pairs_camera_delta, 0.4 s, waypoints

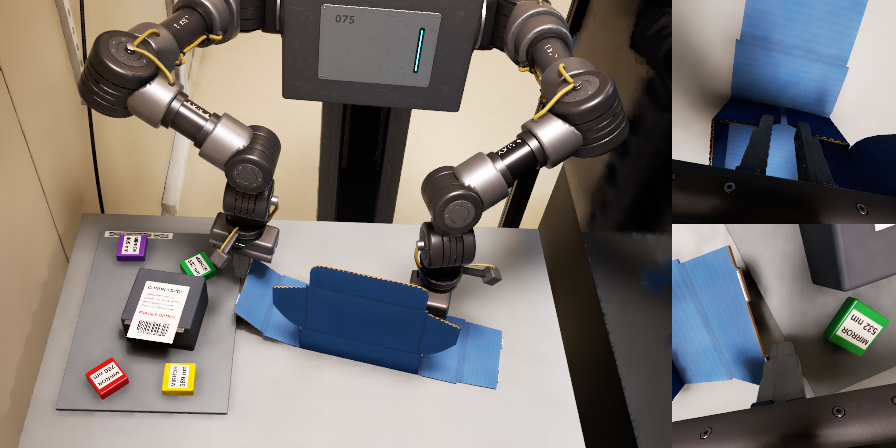R -172 83 1409, -15 62 77, -96 -26 2, 0. L 161 169 1340, -4 67 74, -22 72 -66, 24. Base. Camera 1191, 5 -64 -76

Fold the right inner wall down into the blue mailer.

R: position x=+33 y=-10 z=-24 rotation rx=-1.0 ry=+2.7 rz=-2.1 grip=+1 | L: position x=+1 y=+4 z=+5 rotation rx=+0.0 ry=+0.0 rz=+0.0 grip=+1 | base forward=+0 left=+0 turn_left=+0.0
